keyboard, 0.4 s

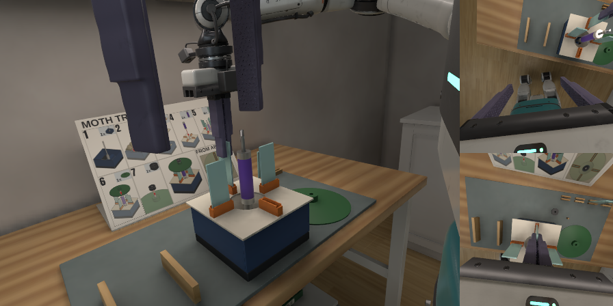R -28 168 545, -1 100 0, 79 1 62, 3. L -18 35 228, 0 100 0, 52 0 85, 128. Camera 364, -3 30 95, 100 10 0

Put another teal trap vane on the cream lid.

R> f8 x3
